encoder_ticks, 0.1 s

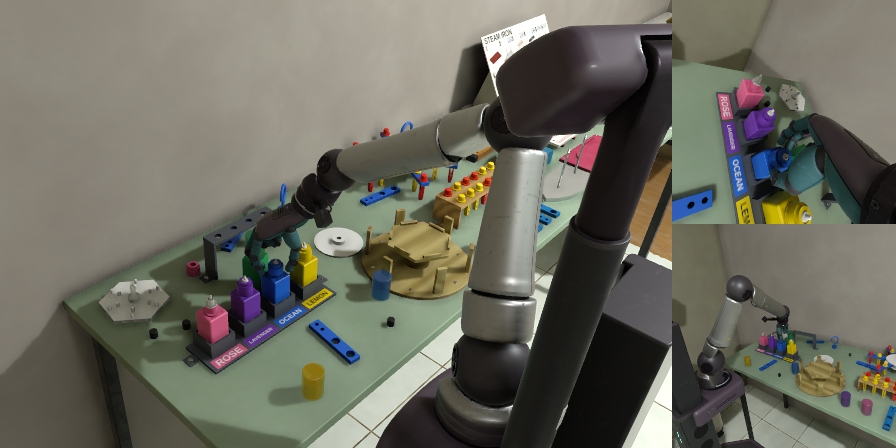R joints 53 31 51 104 11 34 -64, 531 -9 110, -1 -1 -100, 71 70 -1, 38, tips 15 20 124, 24 73 126, 6 73 125, -10 40 62, -22 39 57. Torso joints 604. Base. Camera -188 667 880, 53 -63 -56, -74 -67 5
2655,2397,2629,3232,2174,2436,1320,38,15,20,124,24,73,126,6,73,125,-10,40,62,-22,39,57,604,0,0,2048

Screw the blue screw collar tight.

2651,2529,2685,3095,2084,2674,1102,37,15,20,124,24,74,126,6,73,125,-10,40,64,-21,40,59,604,0,0,2048
